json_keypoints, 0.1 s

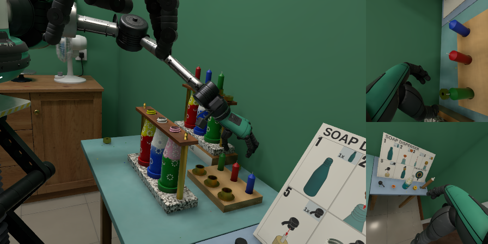R 473 -302 419, 0 1 -100, 100 0 0, 96, tips 15 -12 123, 24 105 124, 6 106 125, -10 40 66, -21 39 59. L 683 283 79, 13 41 -90, -96 27 -2, 56, tips 15 -11 124, 24 -82 126, 6 -82 125, -10 -40 66, -21 -40 59. Base. Camera 589 -588 435, -10 95 -31, 99 14 9
{"right": {"points": [472.7, -302.3, 538.8, 414.6, -301.6, 418.9, 530.6, -301.6, 418.8], "thumb": [15.0, -12.3, 123.0], "index": [23.7, 105.4, 124.3], "middle": [6.1, 106.3, 125.3], "ring": [-10.0, 40.4, 66.3], "little": [-21.1, 38.8, 59.4]}, "left": {"points": [667.7, 234.0, 187.8, 646.3, 293.6, 78.8, 720.0, 273.2, 80.1], "thumb": [15.4, -10.9, 123.9], "index": [24.1, -82.2, 125.6], "middle": [6.4, -82.5, 125.2], "ring": [-9.5, -40.0, 65.9], "little": [-21.0, -39.6, 59.0]}, "base": [0.0, 0.0, 0.000]}

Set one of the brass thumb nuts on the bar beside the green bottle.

{"right": {"points": [472.5, -302.3, 538.8, 414.4, -301.6, 418.9, 530.4, -301.6, 418.8], "thumb": [14.9, -12.0, 123.1], "index": [23.1, 105.6, 124.3], "middle": [5.9, 106.3, 125.3], "ring": [-10.2, 40.0, 65.6], "little": [-21.6, 38.5, 60.0]}, "left": {"points": [666.6, 234.1, 168.5, 647.9, 297.2, 61.1, 720.9, 273.8, 62.0], "thumb": [15.3, -10.8, 123.8], "index": [23.6, -82.4, 125.6], "middle": [6.2, -83.4, 126.0], "ring": [-9.6, -39.9, 65.9], "little": [-21.6, -39.6, 58.2]}, "base": [-0.1, -0.1, 0.000]}
